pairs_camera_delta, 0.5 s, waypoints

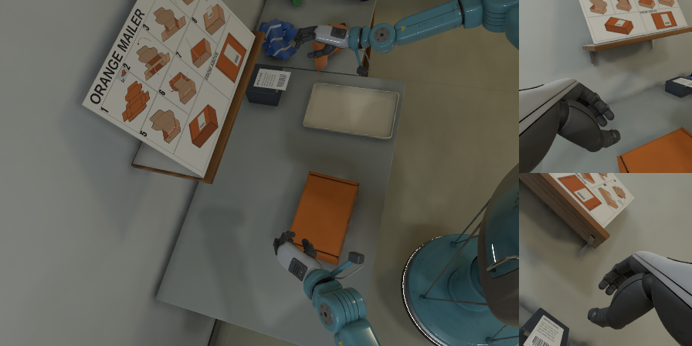R 134 -364 1126, -57 14 81, -77 -43 -48, 35, tips 15 22 124, 21 71 126, 4 72 125. L 89 156 885, 18 -22 96, 94 33 -10, 17, tips 15 -31 124, 21 -63 125, 4 -63 125. Base. Camera 1906, -18 -41 -89

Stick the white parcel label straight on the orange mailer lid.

R: position x=+18 y=+40 z=+88 rotation rx=-0.1 ry=+0.1 rz=+0.0 grip=+1 thumb thumb_x=+0 thumb_y=+0 thumb_z=+0 index index_x=+0 index_y=+0 index_z=+0 middle middle_x=+0 middle_y=+0 middle_z=+0 | L: position x=+18 y=+40 z=+88 rotation rx=-0.1 ry=+0.5 rz=-0.2 grip=+1 thumb thumb_x=+0 thumb_y=-1 thumb_z=+0 index index_x=+0 index_y=+0 index_z=+0 middle middle_x=+0 middle_y=+0 middle_z=+0
